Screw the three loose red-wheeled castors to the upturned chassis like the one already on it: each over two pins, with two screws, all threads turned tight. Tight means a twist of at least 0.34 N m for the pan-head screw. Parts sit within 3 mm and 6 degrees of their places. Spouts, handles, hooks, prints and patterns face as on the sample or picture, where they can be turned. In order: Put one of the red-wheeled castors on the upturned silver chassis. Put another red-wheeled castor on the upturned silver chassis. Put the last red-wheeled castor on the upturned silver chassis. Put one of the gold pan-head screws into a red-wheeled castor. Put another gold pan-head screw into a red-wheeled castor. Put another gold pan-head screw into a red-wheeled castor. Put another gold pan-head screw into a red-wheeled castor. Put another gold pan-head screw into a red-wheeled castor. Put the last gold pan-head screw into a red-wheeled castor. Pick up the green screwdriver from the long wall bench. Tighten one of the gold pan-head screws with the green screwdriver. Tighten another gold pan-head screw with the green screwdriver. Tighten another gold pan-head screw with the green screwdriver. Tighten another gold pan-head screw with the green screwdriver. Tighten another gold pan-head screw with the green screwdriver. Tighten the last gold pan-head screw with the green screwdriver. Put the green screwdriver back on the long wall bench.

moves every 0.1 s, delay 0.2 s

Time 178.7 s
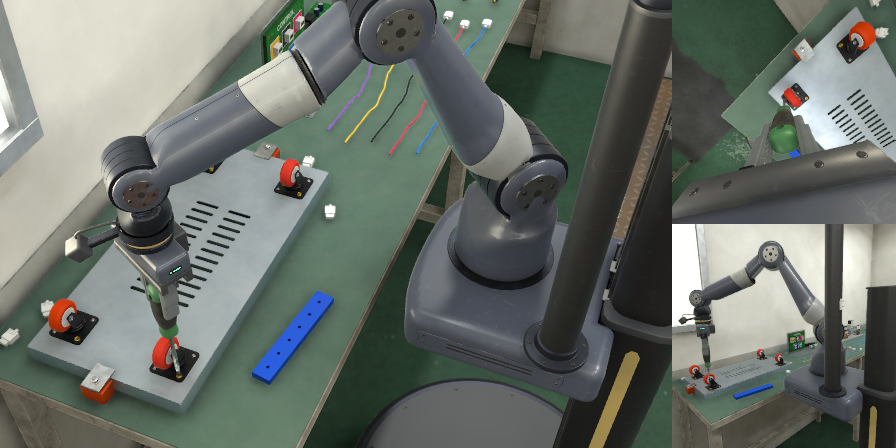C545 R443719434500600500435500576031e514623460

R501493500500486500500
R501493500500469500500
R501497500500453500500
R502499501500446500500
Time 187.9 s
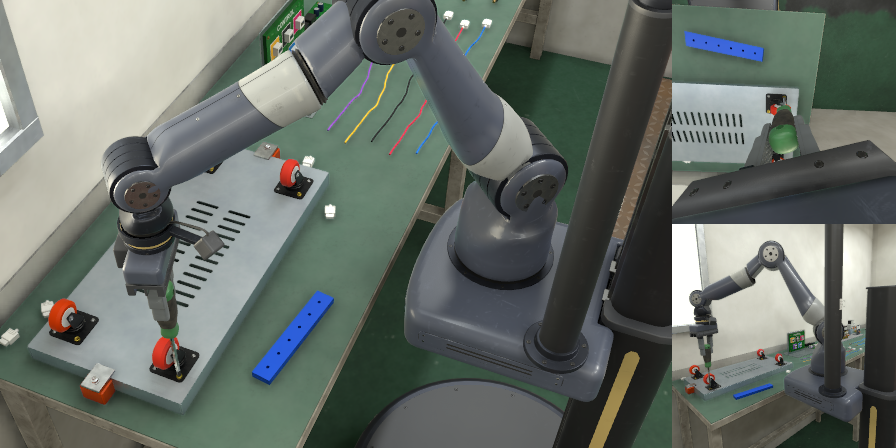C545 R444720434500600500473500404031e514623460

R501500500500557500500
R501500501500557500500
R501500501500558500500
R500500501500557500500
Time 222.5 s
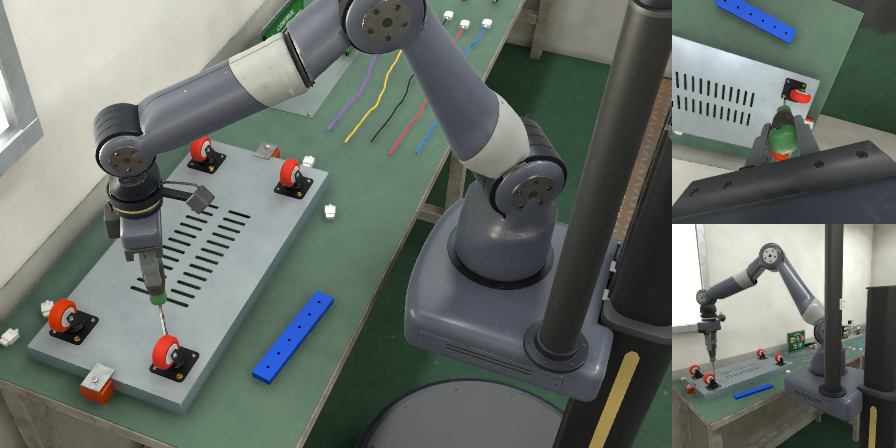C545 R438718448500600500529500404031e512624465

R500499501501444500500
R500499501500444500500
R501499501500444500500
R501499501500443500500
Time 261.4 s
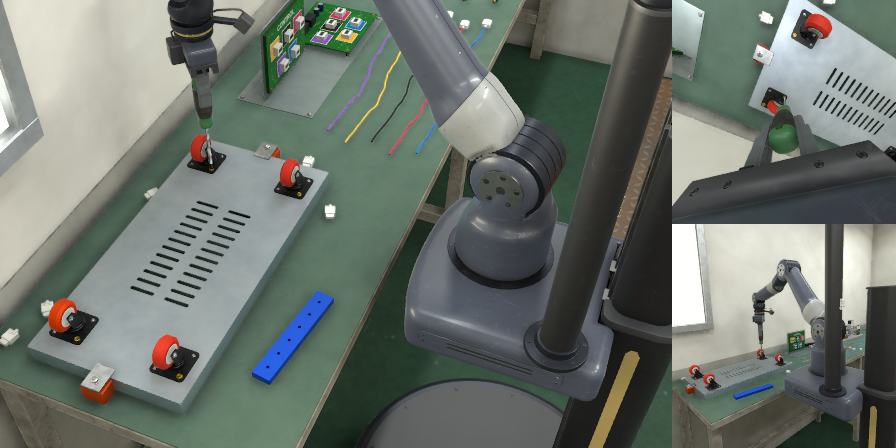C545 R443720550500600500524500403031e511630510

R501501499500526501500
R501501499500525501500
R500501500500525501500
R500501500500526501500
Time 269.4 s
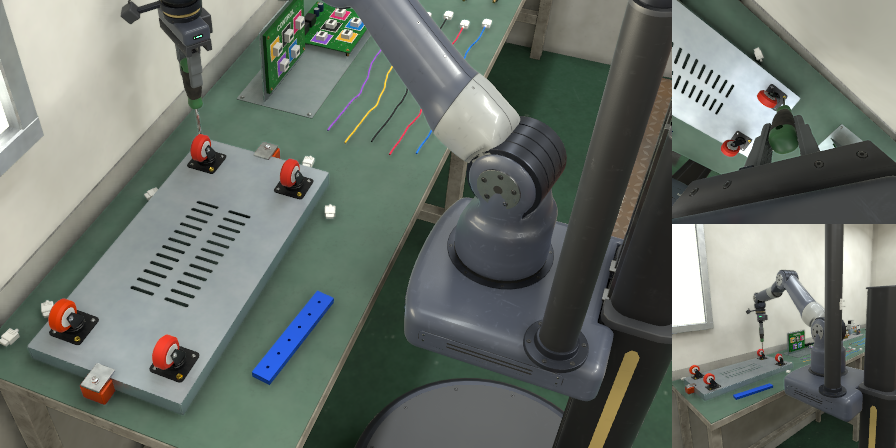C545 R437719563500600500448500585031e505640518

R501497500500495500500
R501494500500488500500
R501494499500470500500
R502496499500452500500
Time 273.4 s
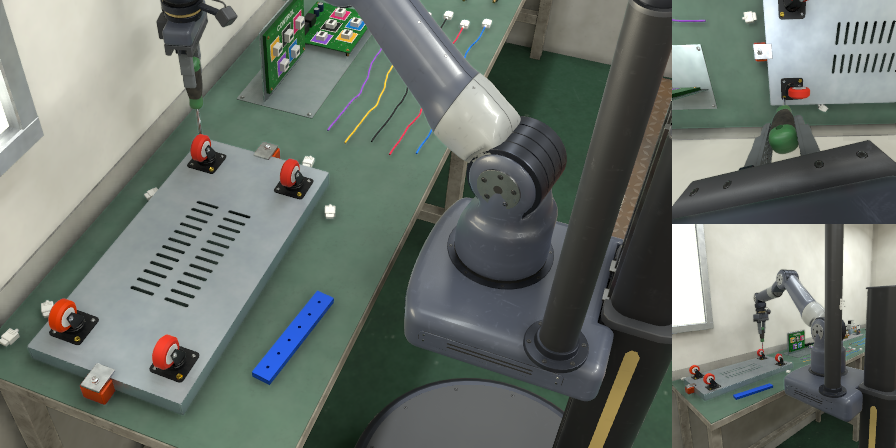C545 R438719563500600500477500403031e505640518

R501501499500558500500
R501501499500558500500
R501501499500558500500
R500501499500559500500
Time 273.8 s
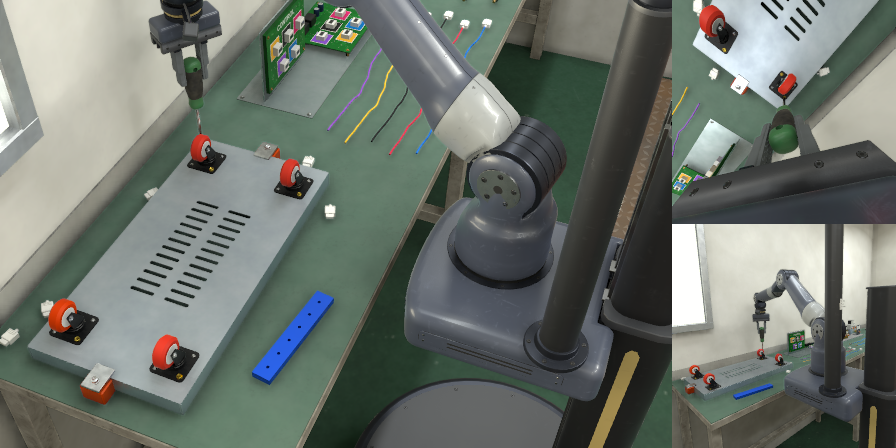C545 R438719563500600500407500464031e505640518

R500501500500558500500
R501501500500557500500
R501501500500559500500
R501501500501555500500
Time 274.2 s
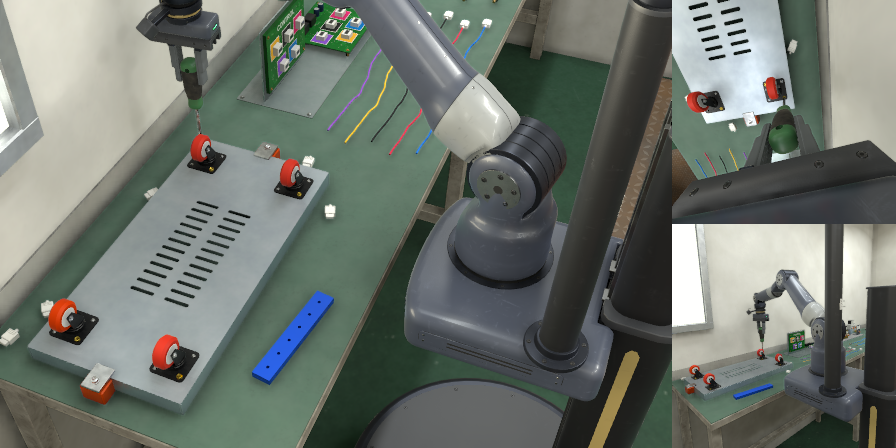C545 R437719563500600500408500538031e505640518

R501501500500534500500
R501501500500513500500
hold
hold
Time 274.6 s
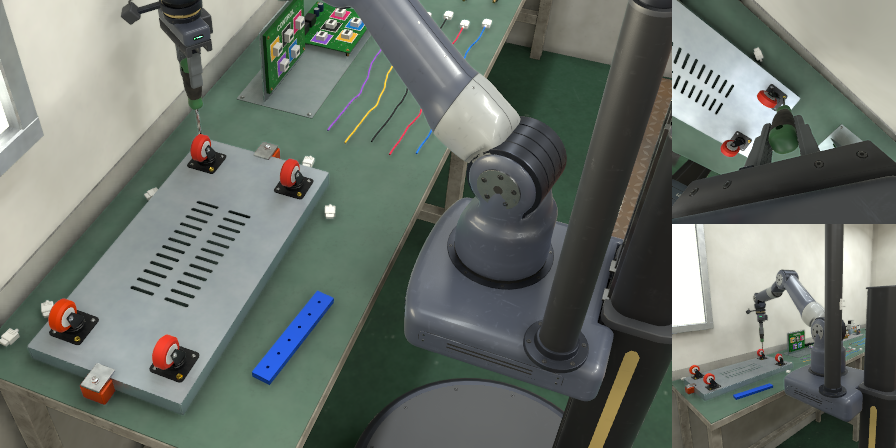C545 R437719563500600500449500586031e505640518

R501497500500495500500
R501494500500487500500
R502494499500470500500
R502496499500452500500
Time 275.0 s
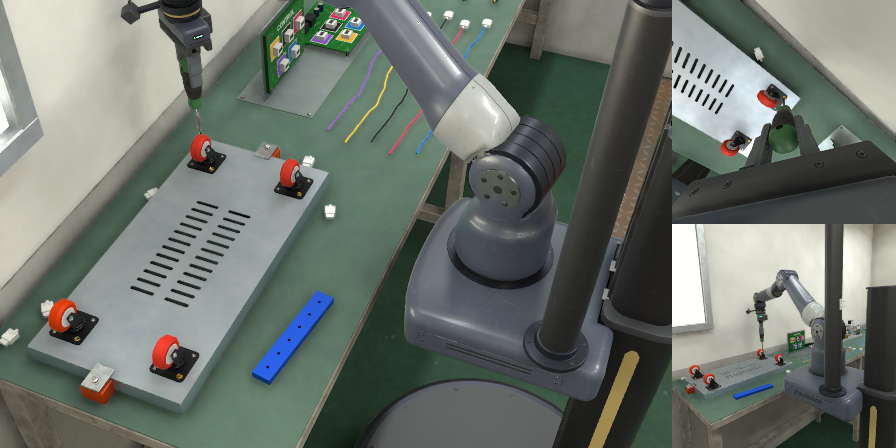C545 R437719563500600500444500583031e505640518

R501498499500445500500
R501499500500444500500
R502499500500443500500
R502499500500443500500
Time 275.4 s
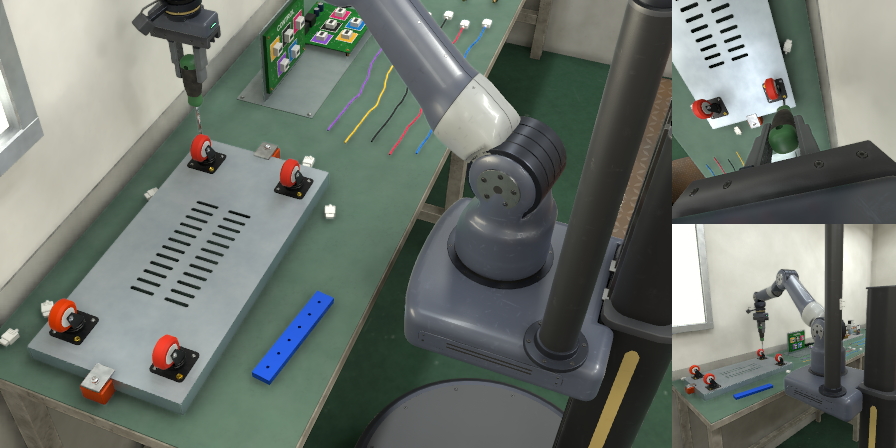C545 R437718563500600500401500517031e505640518

R502499500500443500500
R502499500500444500500
R501499501500444500500
R501499501500444500500
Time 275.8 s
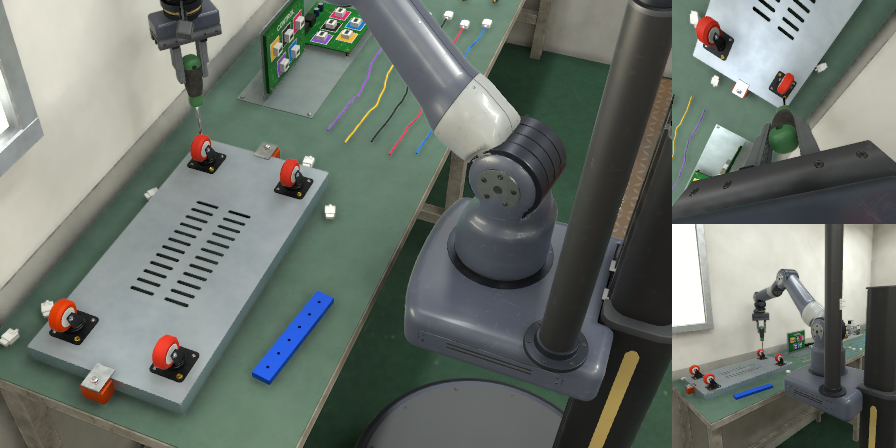C545 R438718563500600500417500445031e505639518

R501499500500443500500
R501499500500444500500
R501499500500443500500
R501499501500444500500
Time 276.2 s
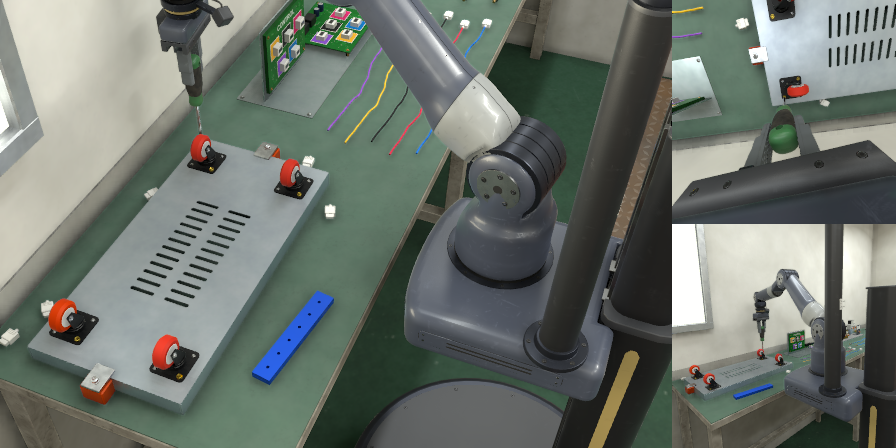C545 R438718563500600500487500401031e506639518

R501499501500443500500
R500499500500443500500
R500499500500444500500
R500499499500444500500
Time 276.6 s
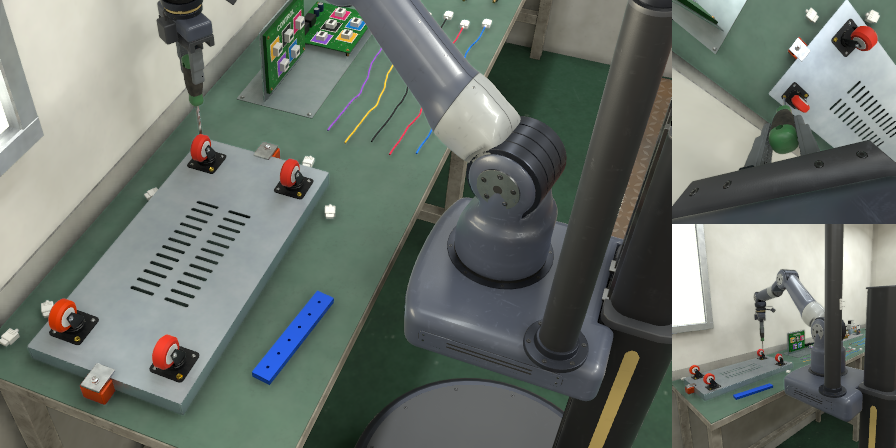C545 R438718564500600500574500433031e505640518

R501499499500443500500
R501499499500444500500
R500499500500444500500
R500500500500448500500
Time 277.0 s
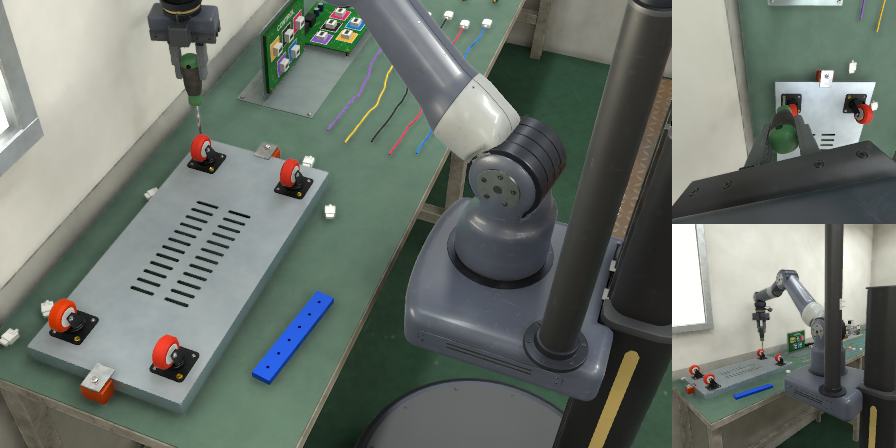C545 R437718564500600500600500501031e505640518

R501503499500467500500
R501506499500492500500
R501504500500522501500
R502501500500546500500
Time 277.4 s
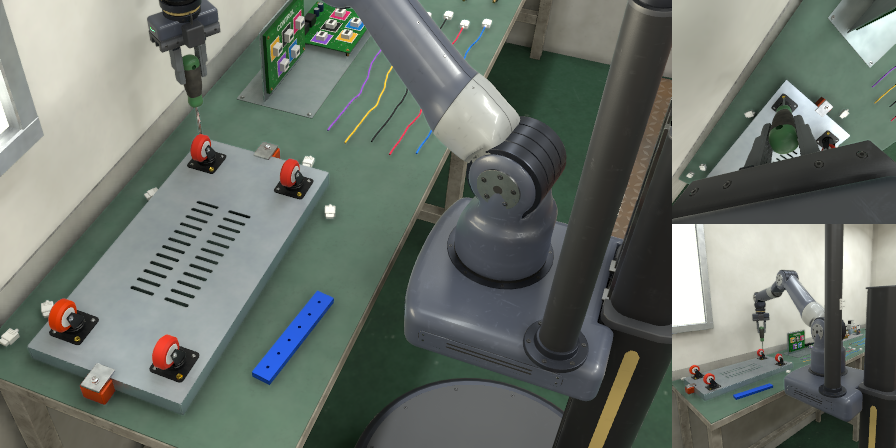C545 R437719564501600500582500557031e505640518

R502501500500555500500
R502501500500557500500
R502501500500558500500
R502501500500559500500
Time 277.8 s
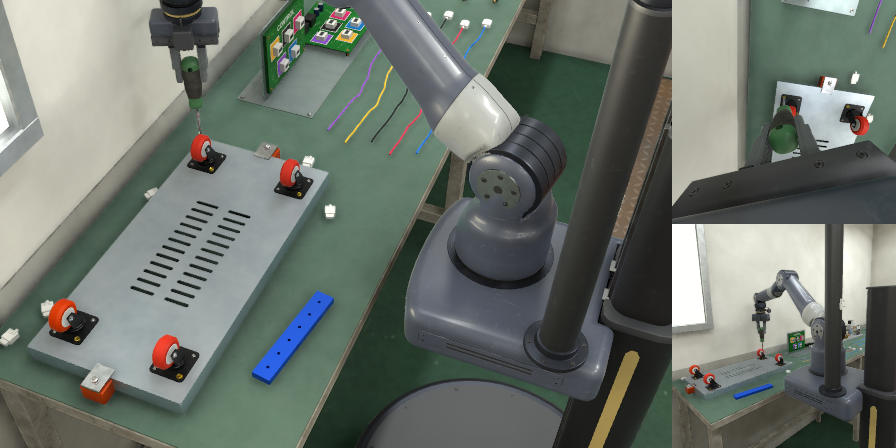C545 R437719564500600500599500484031e505640518

R502501500500557500500
R502501500500559500500
R502501499500559500500
R502501499500558500500
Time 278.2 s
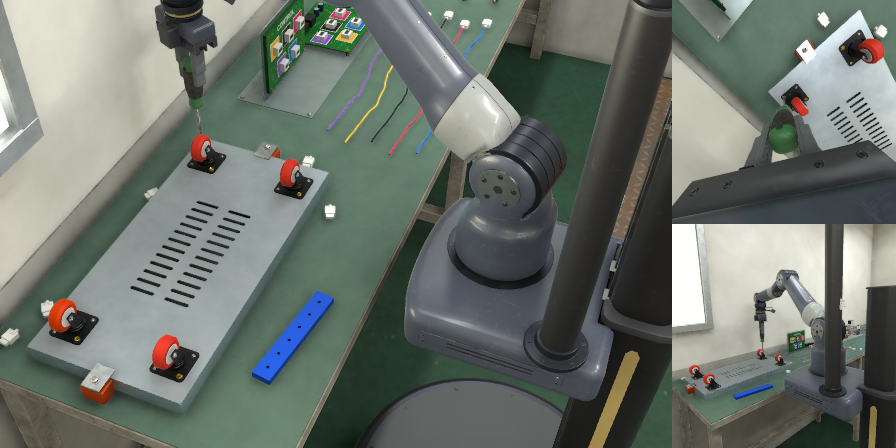C545 R438719564500600500560500420031e505640518

R501501499500559500500
R501501499500559500500
R501501499500558500500
R501501499500559500500
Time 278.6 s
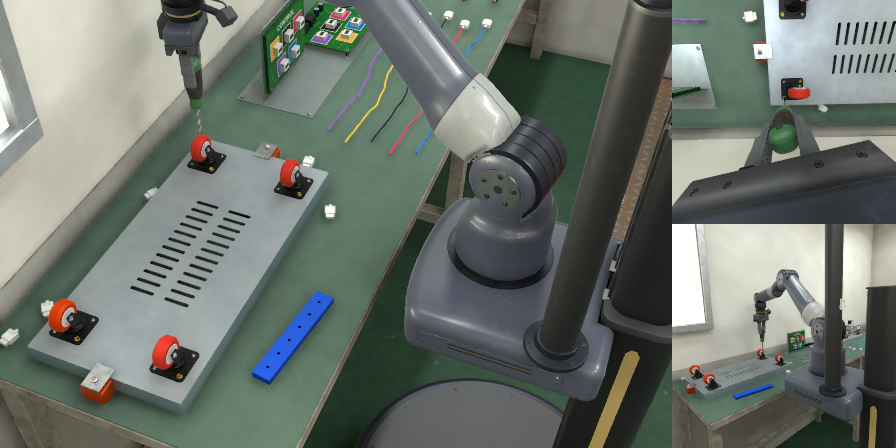C545 R438719563500600500467500405031e505640518

R501501499500559500500
R501501499500558500500
R501501499500557500500
R500501500500559500500
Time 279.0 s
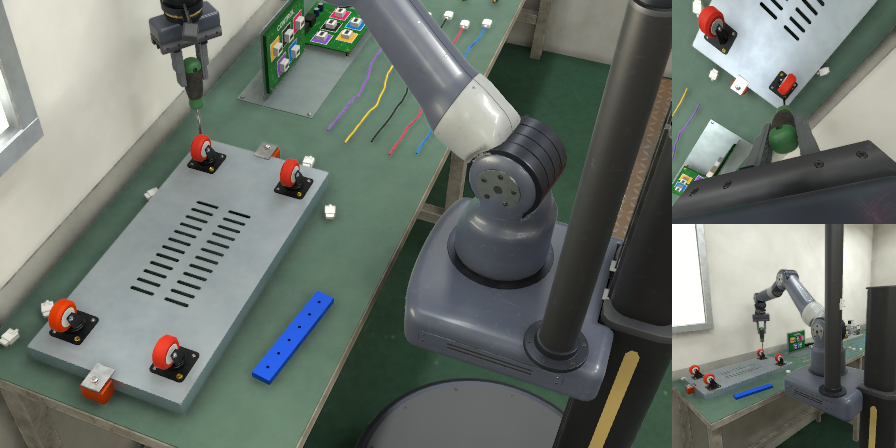C545 R438719563500600500411500454031e505640518

R500501500500559500500
R501501500500558500500
R501501500501558500500
R501501500500554500500
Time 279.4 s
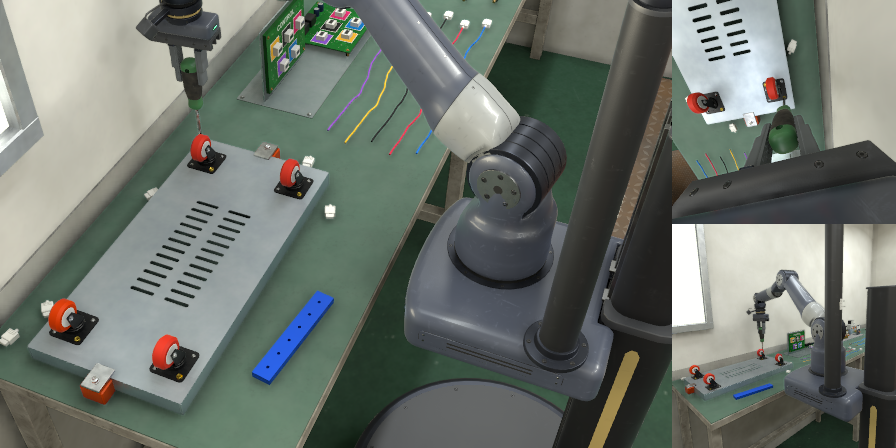C545 R437719563500600500408500539031e505640518

R501501500500534500500
R501501500500513500500
hold
hold
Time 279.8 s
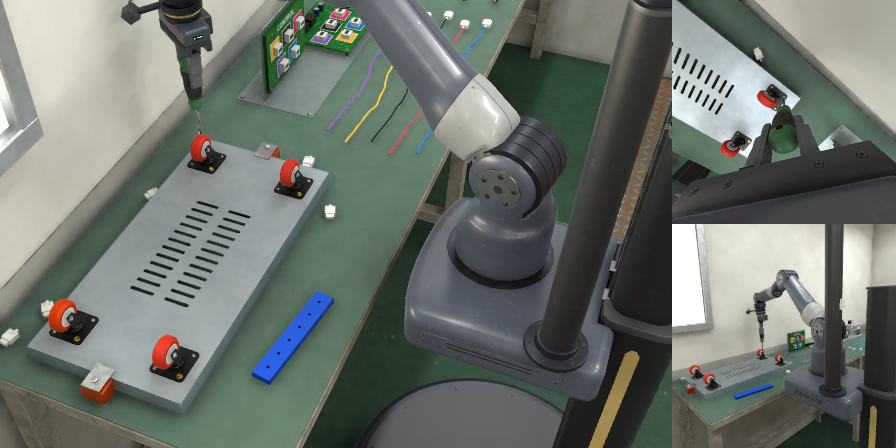C545 R437719563500600500448500585031e505640518

R501497500500495500500
R501494500500487500500
R502494499500470500500
R502497499500453500500
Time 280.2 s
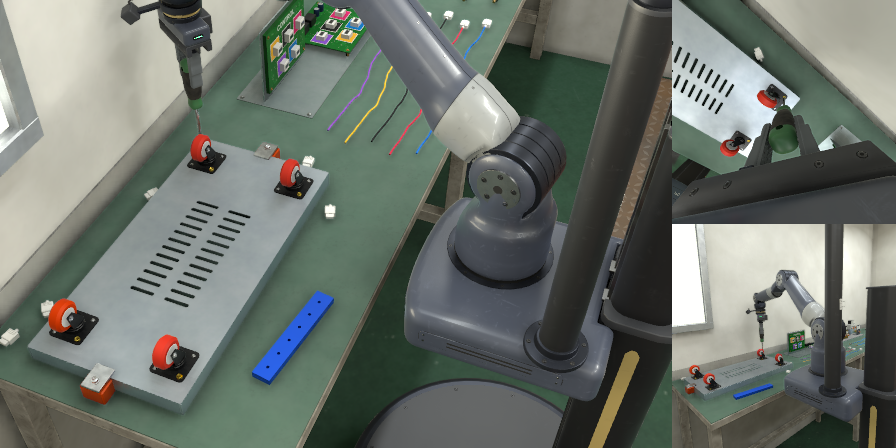C545 R437719563500600500444500583031e505640518

R502498500500445500500
R501498500500443500500
R502499500500443500500
R502499500500444500500
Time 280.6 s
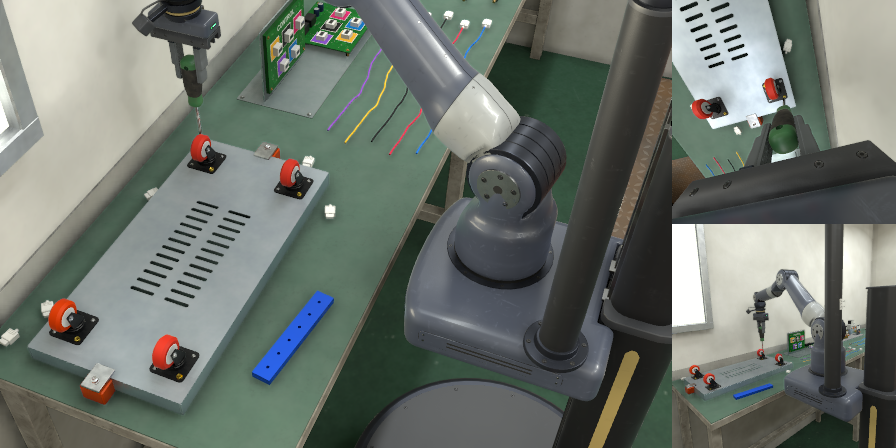C545 R438718563501600500401501516031e505640518

R502499500500444500500
R501499500500443500500
R501499500500444500500
R501499500500444500500
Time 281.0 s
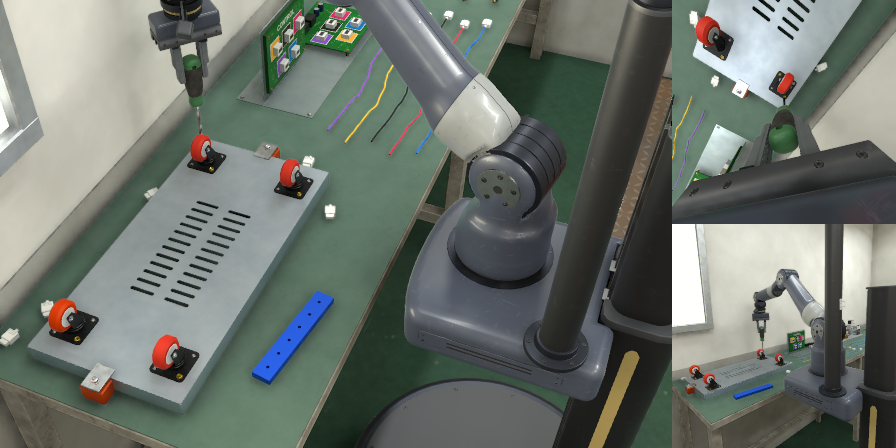C545 R438718563500600500423500436031e505639518

R502499501500443500500
R501499501500443500500
R501499500500444500500
R501499500500444500500
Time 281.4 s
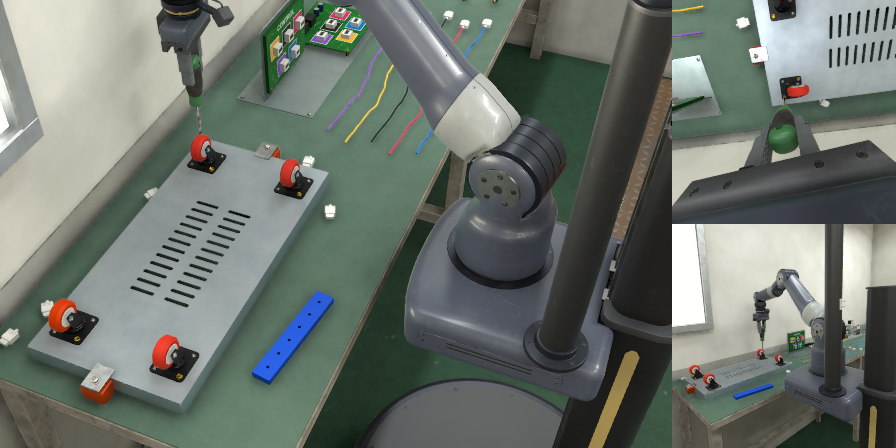C545 R438718564500600500487500401031e506639518

R501499500500444500500
R500499500500444500500
R500499500500443500500
R500499500500443500500
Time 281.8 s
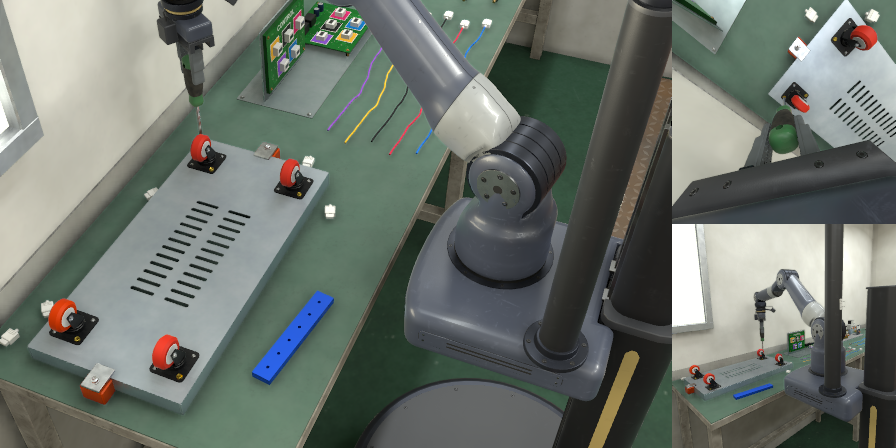C545 R438718564500600500573500432031e505640518

R500499500500443500500
R500499500500444500500
R501499499500444500500
R501500499500448500500
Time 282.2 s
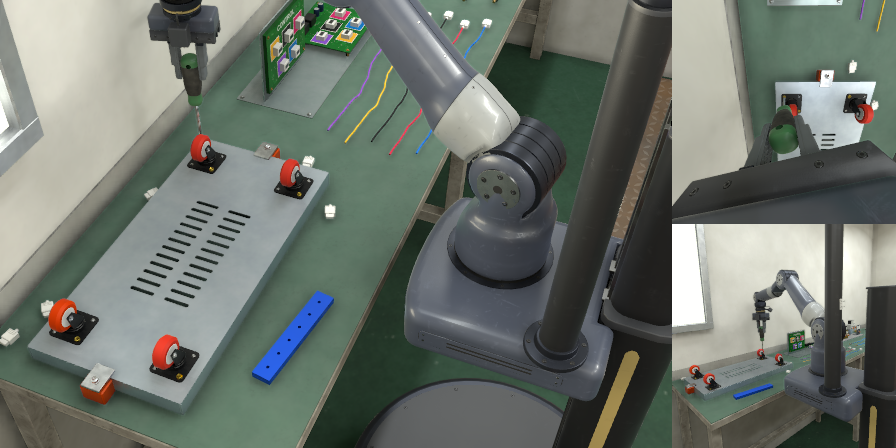C545 R437718564500600500600500501031e505640518

R501503499500467500500
R501506500500492500500
R501504500500522501500
R502501500500546500500
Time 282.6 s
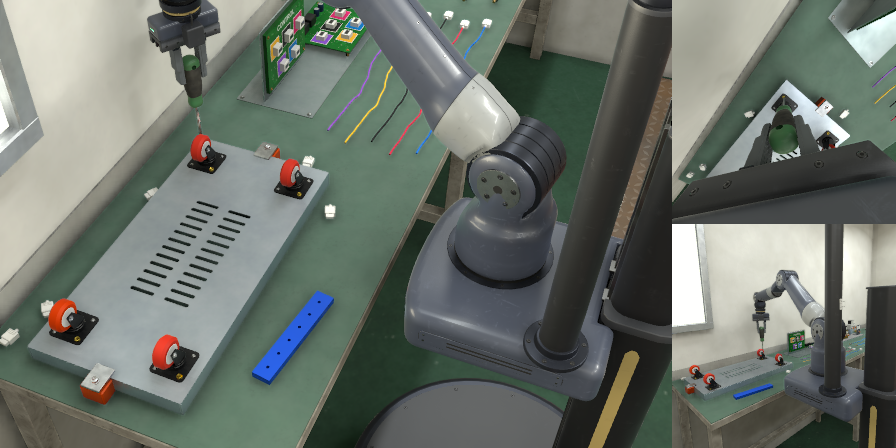C545 R437719564501600500582500557031e505640518

R502501500500555500500
R502501500500558500500
R502501500500559500500
R502501500500558500500
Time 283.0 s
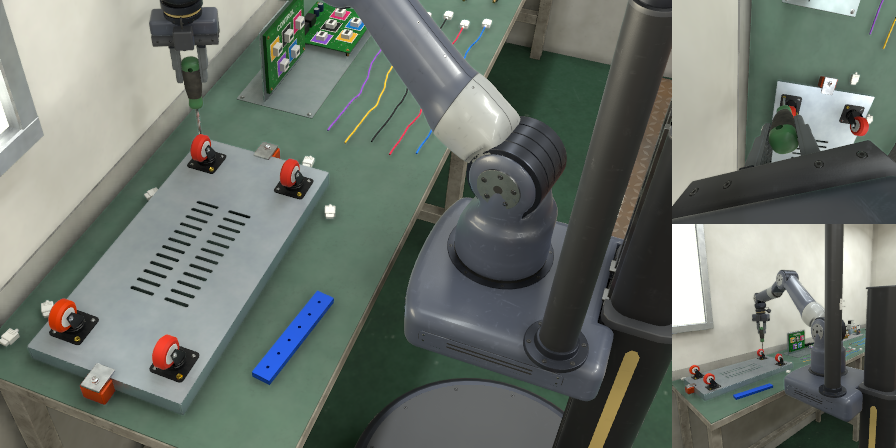C545 R437719564500600500600500494031e505640518

R502501500500558500500
R502501499500558500500
R501501499500558500500
R501501499500558500500
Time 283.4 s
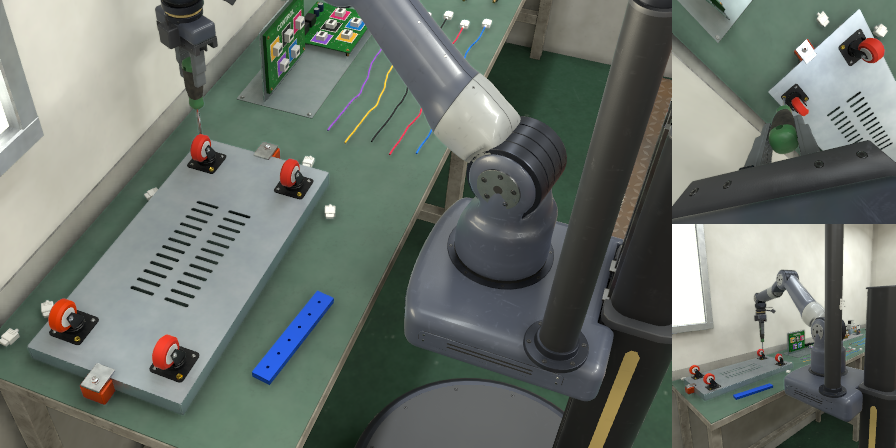C545 R438719564500600500560500420031e505640518

R501501499500558500500
R501501499500558500500
R501501499500558500500
R501501499500558500500
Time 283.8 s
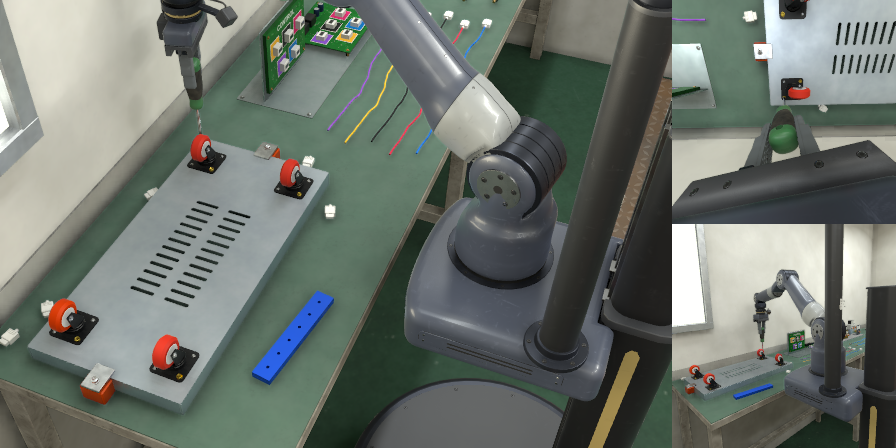C545 R438720563500600500467500406031e505640518

R501501499500559500500
R501501499500558500500
R501501499500558500500
R501501500500558500500
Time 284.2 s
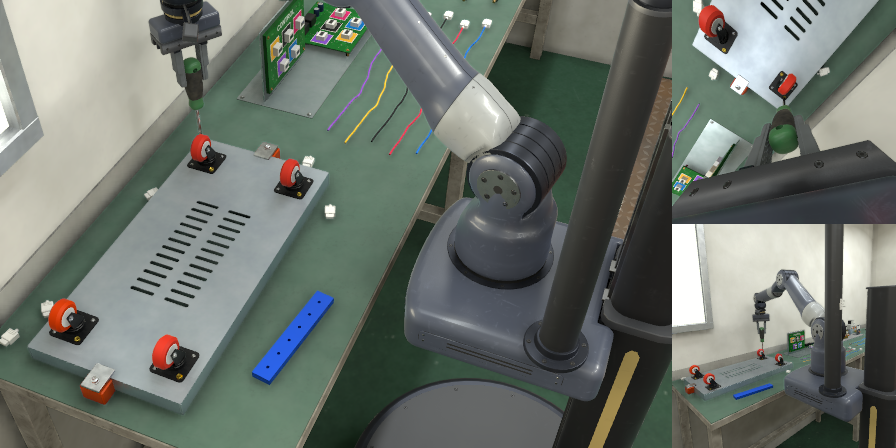C545 R438720563500600500407500465031e505640518

R501501500500558500500
R500501500500559500500
R500501500501558500500
R501501500501553500500
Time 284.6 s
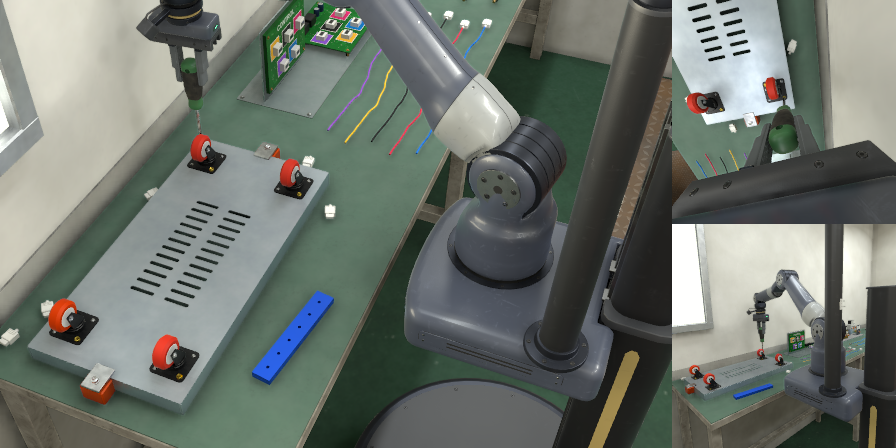C545 R437720563500600500408500539031e505640518

R501501500500533500500
R501501500500513500500
hold
hold
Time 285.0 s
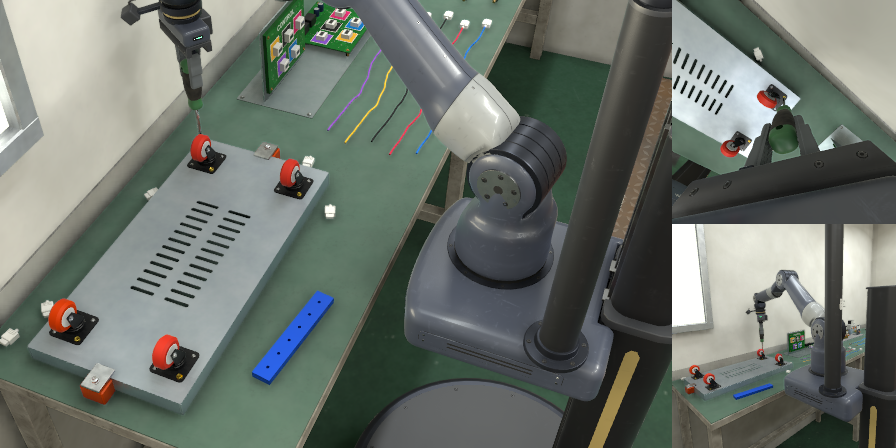C545 R437720563500600500448500586031e505640518

R501497500500495500500
R502494500500487500500
R502494500500470500500
R502496500500453500500
